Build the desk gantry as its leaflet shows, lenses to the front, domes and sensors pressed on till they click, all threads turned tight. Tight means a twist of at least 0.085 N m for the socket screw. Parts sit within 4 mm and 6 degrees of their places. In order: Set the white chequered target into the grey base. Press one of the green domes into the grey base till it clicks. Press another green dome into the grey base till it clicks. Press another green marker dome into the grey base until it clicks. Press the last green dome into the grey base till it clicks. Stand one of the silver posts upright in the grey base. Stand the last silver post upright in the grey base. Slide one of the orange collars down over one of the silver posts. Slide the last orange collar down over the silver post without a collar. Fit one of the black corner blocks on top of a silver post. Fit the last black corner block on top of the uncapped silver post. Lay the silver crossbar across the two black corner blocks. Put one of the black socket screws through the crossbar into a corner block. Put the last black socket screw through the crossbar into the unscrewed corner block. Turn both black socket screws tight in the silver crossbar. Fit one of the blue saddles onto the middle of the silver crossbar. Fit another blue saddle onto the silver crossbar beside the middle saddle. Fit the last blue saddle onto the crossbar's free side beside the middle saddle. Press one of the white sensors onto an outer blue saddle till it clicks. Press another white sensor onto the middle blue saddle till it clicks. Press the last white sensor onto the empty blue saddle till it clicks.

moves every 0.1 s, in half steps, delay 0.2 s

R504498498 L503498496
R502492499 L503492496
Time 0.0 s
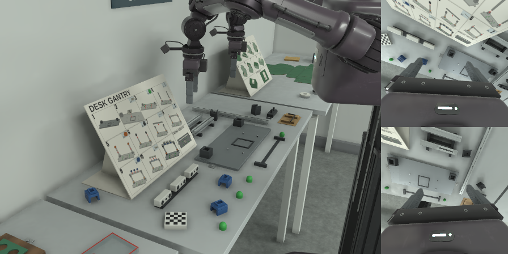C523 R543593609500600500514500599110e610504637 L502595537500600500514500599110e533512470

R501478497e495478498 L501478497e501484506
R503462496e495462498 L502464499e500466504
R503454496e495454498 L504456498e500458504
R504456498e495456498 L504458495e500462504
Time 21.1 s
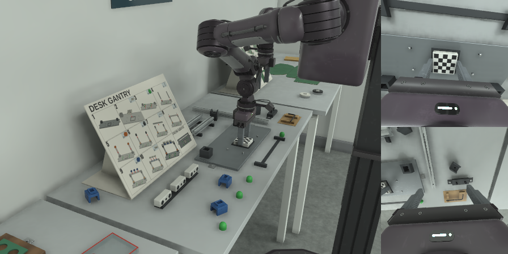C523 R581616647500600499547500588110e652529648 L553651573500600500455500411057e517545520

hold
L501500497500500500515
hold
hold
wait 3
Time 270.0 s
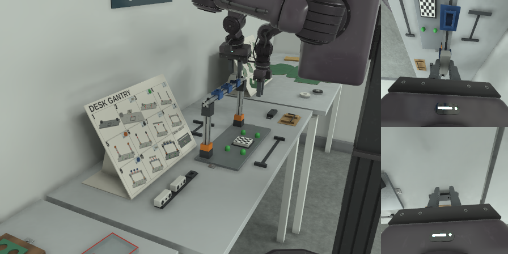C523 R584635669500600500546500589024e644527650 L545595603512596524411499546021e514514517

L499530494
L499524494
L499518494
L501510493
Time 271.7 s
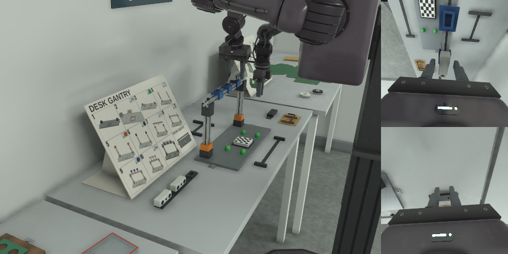C523 R584635670500600500546500589024e645527650 L545595602512597523412500547046e514514517

L495482487
L488476472
L480472456498500501500
L470474437496500502500
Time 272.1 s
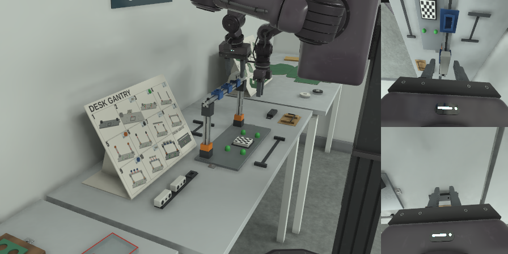C523 R584635670500600500546500589024e645527650 L544592600512597523412500547046e512512514

L463482420495500503500
L458490409495500503500
L456496406495500503500
L455500404495500503500e482490421
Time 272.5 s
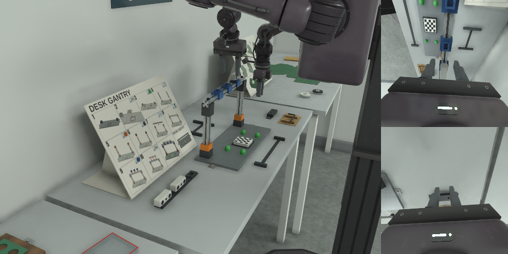C523 R584635670500600500546500589024e645527650 L536588584510598520412499547046e506509500

L455502404495500503500e492470419
L455504404495500503500e497476420
L457506403494500501500e499490420
L456516406494500501500e500506426
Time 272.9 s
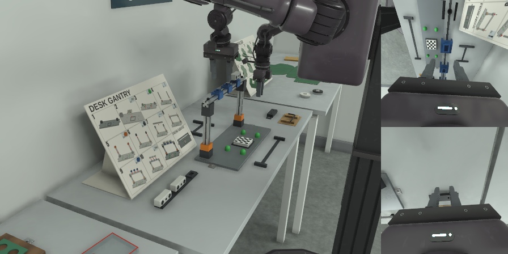C523 R584635670500600500546500589024e645527650 L526589563508598516412499547046e504505481

L455524408493500504500e501512428
L458534409493500504500e504518433
L461542415495500503500e507520434
L462550416495500503500
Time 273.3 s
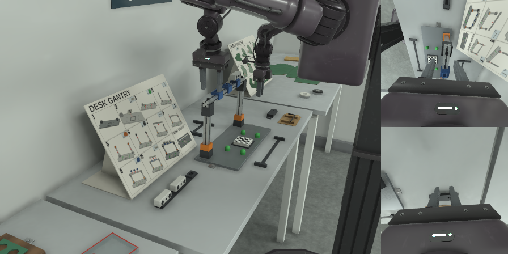C523 R584635670500600500546500589024e645527650 L516594543506599512412500547046e504508463

L463556418495500503500
L464558422495500503500
L463558423494500505500
L463560423494500505500
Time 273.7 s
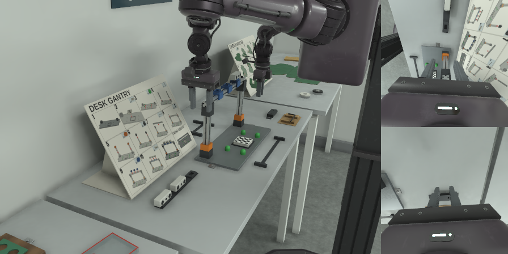C523 R584635670500600500546500589024e645527650 L509605527505600508412500547046e506512452

L464560422495500503500
L464560422495500503500
L463560424495500503500
L470560432495500503500
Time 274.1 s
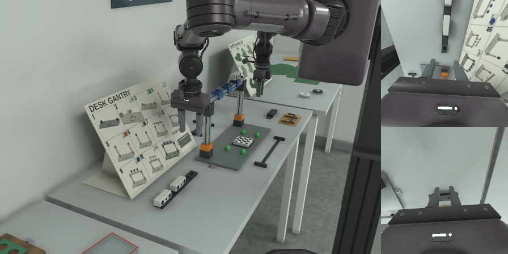C523 R584635670500600500546500589024e645527650 L500618510502600504412500547046e510518442

L475560443
L481560458499500503500
L488558472499500503500
L495550487
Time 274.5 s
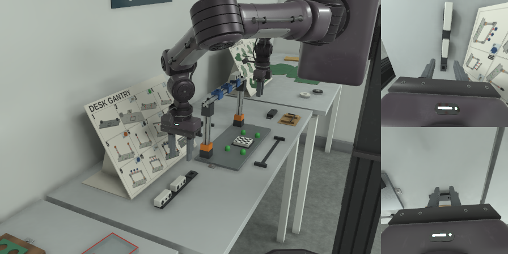C523 R584635669500600500546500589024e644527650 L494632497501600501412500547046e513523436

L500540496
L501528497e495520512
L502516499e498518505
L502506499
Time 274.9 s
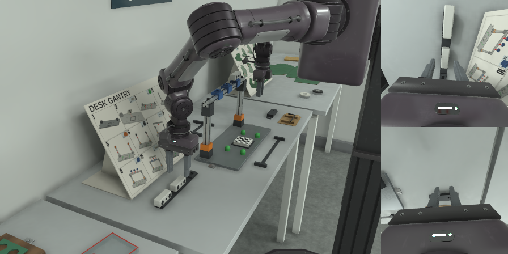C523 R584635670500600500546500589024e644528650 L492643494500600500412500547046e512529437

hold
hold
hold
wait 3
L500500500
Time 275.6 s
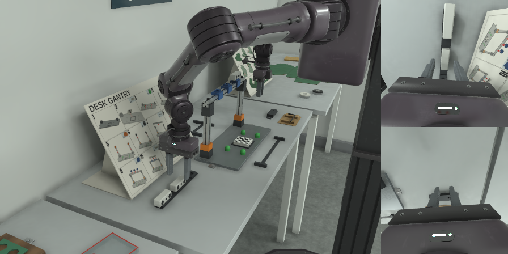C523 R584635670500600500546500589024e644527650 L492644494500600501412500547046e512530437

hold
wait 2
L502506499
L502516499
L500528500498498501500
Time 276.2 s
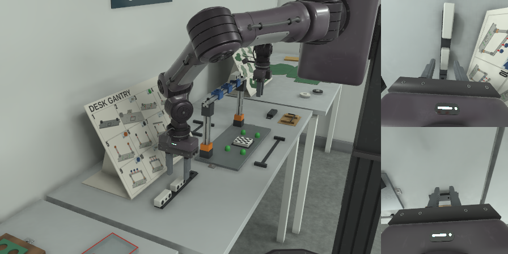C523 R584635670500600500546500589024e644527650 L492644494500600501412500547046e512530437

L500534500
L500530500
L502522499
hold
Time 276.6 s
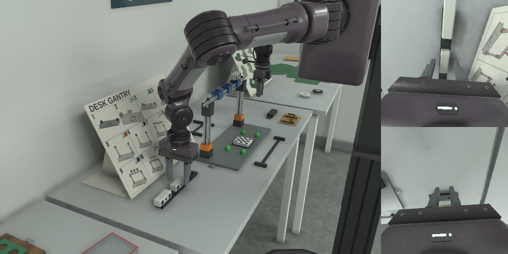C523 R584635670500600500546500589024e644527650 L492650495500600500411500546046e510532440

L501502497
hold
hold
L502498499499500498460
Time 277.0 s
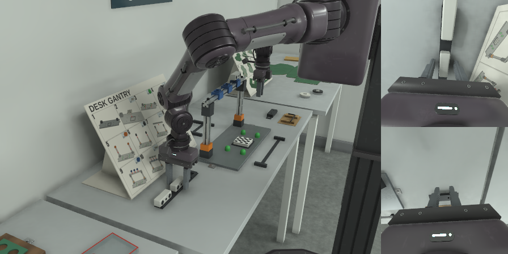C523 R584635669500600500546500589024e644527650 L492653495499600500411500546046e510534442

L502498499499500498460
L502498499500500500460
L501500497
L501500497
L501500497502500499468
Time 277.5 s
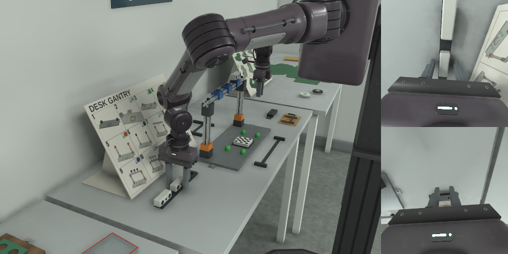C523 R584635670500600500546500589024e644527650 L492653495500600499411500546039e510534442

hold
hold
L502498499
L502490499
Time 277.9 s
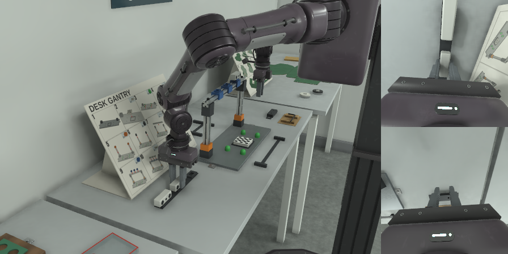C523 R584635670500600500546500589024e644527650 L492653495500600500411500546021e510534442

L502476499
L504458503
L507444510
L514430522
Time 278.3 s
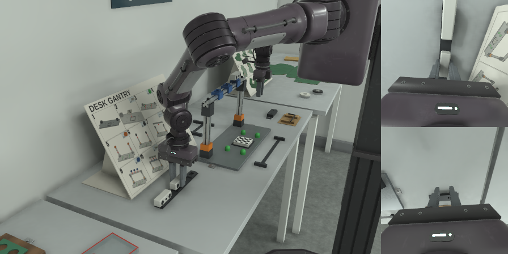C523 R584635670500600500546500589024e644527650 L492649495501600500411501546021e511532440

L518420536
L525418548
Re495500503 L530420554e484470531
L530420559
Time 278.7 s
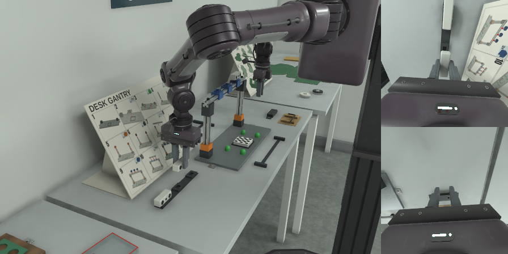C523 R584635669500600500546500589024e644527650 L494636500500600500411500546021e511528438

L531420561
L534422561
L534422561e483446558
L534422561500500500500e489420566
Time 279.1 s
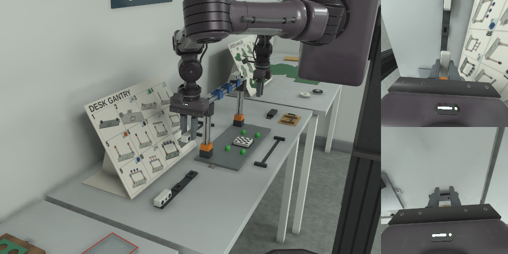C523 R584635670500600500546500589024e644527650 L502616515500600500411500546021e507520447

L532424562e498416571
L536430565e502434569
L538436570e503444572
L539446577e508448581
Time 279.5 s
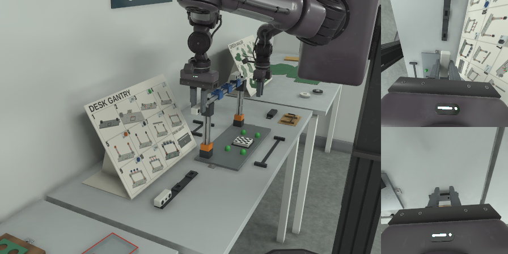C523 R584635670500600500546500589024e644527650 L508601527500600500411500546021e506506458

L541458580e511462587
L544472585
L546480589
L548490590
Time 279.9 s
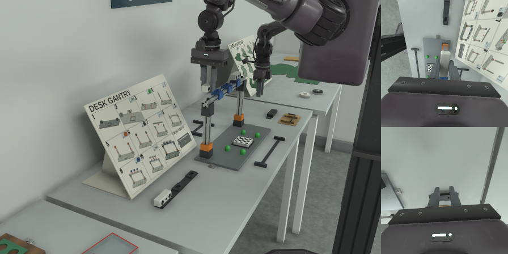C523 R584635670500600500546500589024e644527650 L518588547500600500411500546021e508494480

L548496590
L546502586
L541504580
L533508564
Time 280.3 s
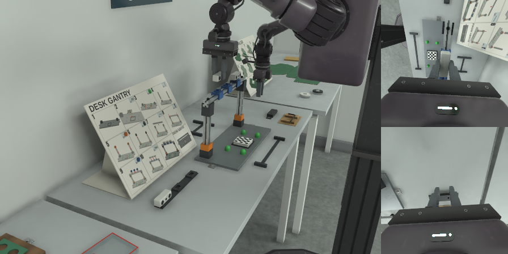C523 R584635670500600500546500589024e644527650 L528586568500600499411501546021e512495501

L525512545
L515512524
L506510508
L503506501
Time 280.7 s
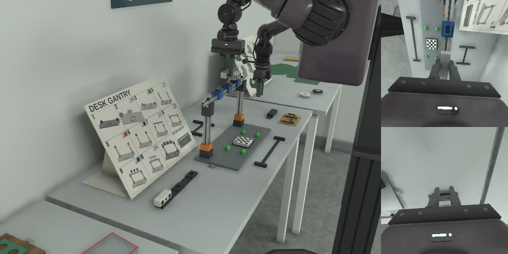C523 R584635670500600500546500589024e645527650 L535589581500600500411500546021e517497513

hold
hold
hold
hold
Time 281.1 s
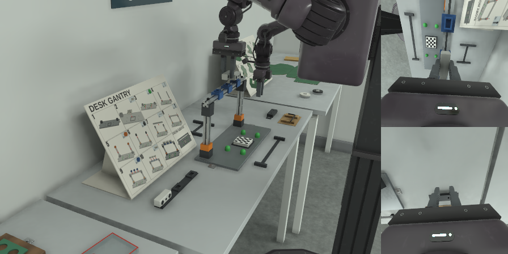C523 R584635670500600500546500589024e645527650 L535590582500600500411500546021e517498513

hold
L499498494
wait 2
L503498496
hold
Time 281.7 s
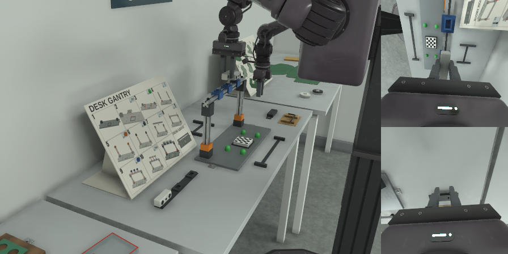C523 R584635670500600500546500589024e644527650 L535590582500600500411500546021e517498513

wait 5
L501504497
L501512497
L501518497
L499518498499500503500
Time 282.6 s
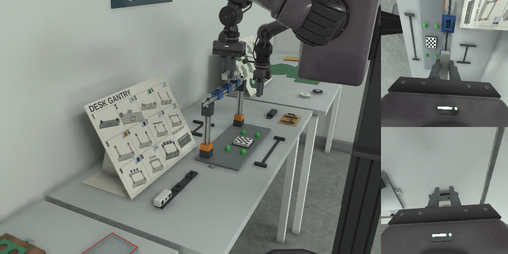C523 R584635670500600500546500589024e644527650 L535591582500600500411500546021e516498513

L499514498
L501510497
L503508496
L503504496
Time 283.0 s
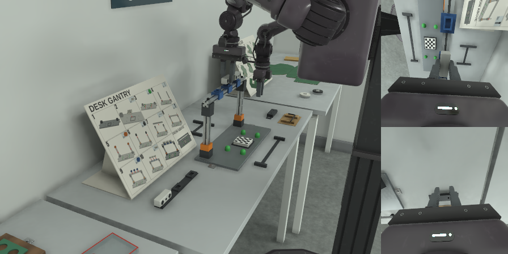C523 R584635670500600500546500589024e644527650 L535594582499600499411500546021e517500515

hold
L500502496
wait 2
L501510497
L503516496
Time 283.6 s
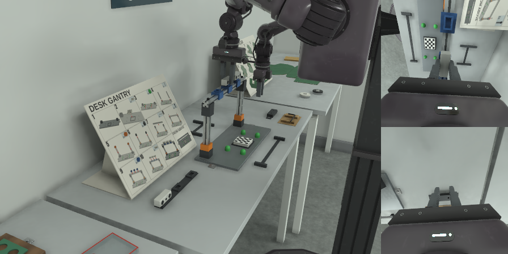C523 R584635670500600500546500589024e644527650 L535595582499600500411499546021e516500515

L502524495
L500530496
L500530496499500498500
hold
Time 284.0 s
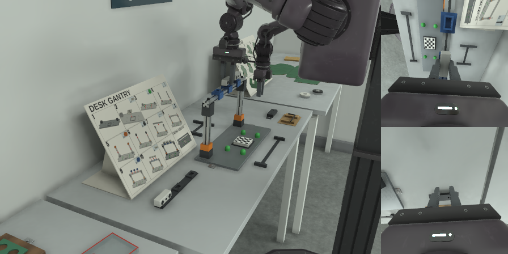C523 R584635669500600500546500589024e644527650 L535596582499600500411499546021e516501515

L500522496
L502516495
L502508495
L502502495e504494503
